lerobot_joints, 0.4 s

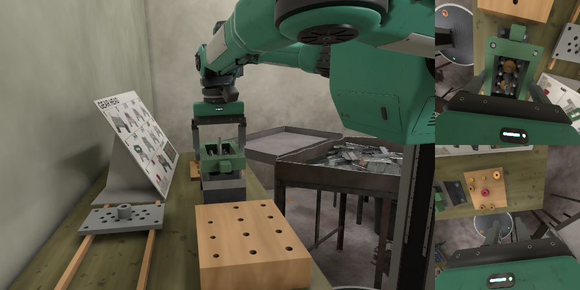R joints 108 67 -94 131 -77 94 -116, 421 -289 1048, 1 1 -100, 0 -100 -1, 36. L joints 98 19 -100 105 -84 81 -8, 507 0 955, 0 0 -100, 100 -6 0, 92. Torso joints 610. Camera 617 655 1141, -15 -96 -24, -99 17 -4
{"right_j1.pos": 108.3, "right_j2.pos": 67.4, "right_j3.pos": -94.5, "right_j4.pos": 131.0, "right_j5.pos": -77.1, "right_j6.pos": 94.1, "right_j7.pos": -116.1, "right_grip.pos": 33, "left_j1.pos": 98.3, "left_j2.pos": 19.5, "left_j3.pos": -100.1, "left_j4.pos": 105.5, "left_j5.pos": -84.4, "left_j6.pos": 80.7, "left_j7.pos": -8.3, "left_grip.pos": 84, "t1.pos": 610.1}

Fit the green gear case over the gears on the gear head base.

{"right_j1.pos": 108.3, "right_j2.pos": 67.4, "right_j3.pos": -94.5, "right_j4.pos": 131.0, "right_j5.pos": -77.1, "right_j6.pos": 94.1, "right_j7.pos": -116.1, "right_grip.pos": 33, "left_j1.pos": 96.7, "left_j2.pos": 19.4, "left_j3.pos": -101.2, "left_j4.pos": 105.4, "left_j5.pos": -86.2, "left_j6.pos": 79.4, "left_j7.pos": -8.0, "left_grip.pos": 75, "t1.pos": 610.2}
